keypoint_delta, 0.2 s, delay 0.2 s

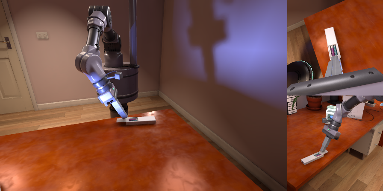R -83 334 578, 47 88 5, 11 0 -99, 0. Camera 1126, 0 38 93, 100 -1 0

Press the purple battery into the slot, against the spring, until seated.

R506500499501500501501500501
